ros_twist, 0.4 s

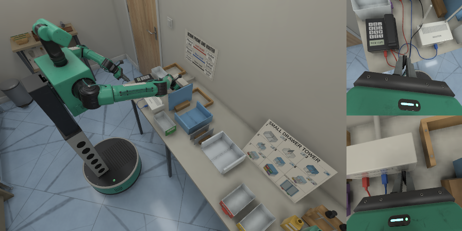R 801 -192 29, 55 -9 -83, -16 -99 0, 11. L 456 91 174, 48 -33 -82, -57 -82 0, 10. Base. Camera -77 -1089 1190, 42 47 -77, 74 -68 -2

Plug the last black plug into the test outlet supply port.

right_twist: {linear: {x: -0.016, y: 0.002, z: -0.001}, angular: {x: 0.00, y: 0.03, z: -0.01}}
right_gripper: {position: 0.000}
left_twist: {linear: {x: 0.002, y: 0.000, z: -0.001}, angular: {x: 0.00, y: 0.00, z: 0.00}}
left_gripper: {position: 0.000}
cmd_vel: {linear: {x: 0.001, y: 0.000}, angular: {z: 0.002}}
